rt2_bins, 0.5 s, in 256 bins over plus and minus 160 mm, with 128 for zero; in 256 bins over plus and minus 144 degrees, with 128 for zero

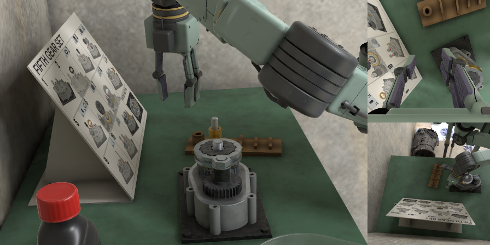R 608 75 166, 3 -11 -99, -100 4 -3, 47. Base. Camera 196 985 527, 37 -84 -39, -92 -38 -5

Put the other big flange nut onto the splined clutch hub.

0 195 60 130 125 129 172 154 128 128 128
